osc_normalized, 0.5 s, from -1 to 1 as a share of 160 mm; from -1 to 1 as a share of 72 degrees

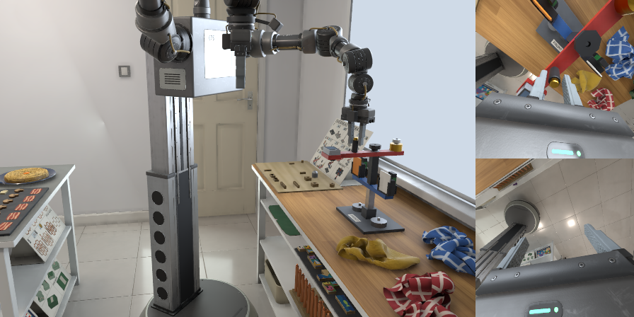R 460 -420 557, 0 0 -100, 48 -88 0, 110. L 617 150 317, 0 1 -100, 94 -33 0, 31. Base. Camera 955 -1287 629, -48 84 -26, 86 50 0

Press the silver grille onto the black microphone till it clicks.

[0.000, 0.000, 0.000, 0.000, 0.000, 0.000, -1.00, -0.124, 0.183, 0.216, 0.000, 0.000, 0.000, 0.44, 0.000, 0.000, 0.000]
